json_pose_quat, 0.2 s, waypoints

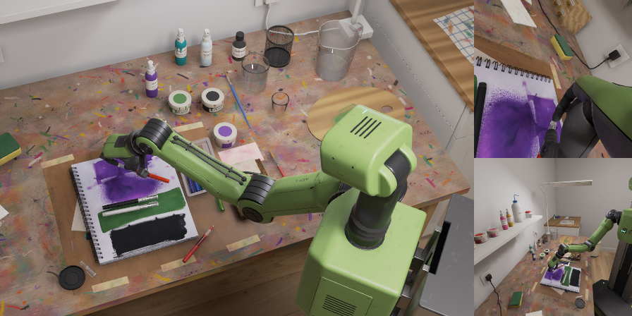R 679 -231 54, 2 -20 -98, 99 10 0, 7, tips 18 31 107, 18 61 109, 6 45 65, -10 42 58. Camera 46 714 1582, 20 -57 -80, -91 -40 6
{"arm": {"position": [0.679, -0.231, 0.054], "rotation": [0.075, 0.667, 0.738, -0.069], "gripper": 0.007, "thumb": [0.018, 0.031, 0.107], "index": [0.018, 0.061, 0.109], "middle": [0.006, 0.045, 0.065], "ring": [-0.010, 0.042, 0.058]}}

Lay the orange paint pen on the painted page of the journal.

{"arm": {"position": [0.679, -0.231, 0.052], "rotation": [0.075, 0.668, 0.737, -0.069], "gripper": 0.000, "thumb": [0.018, 0.034, 0.105], "index": [0.019, 0.055, 0.106]}}
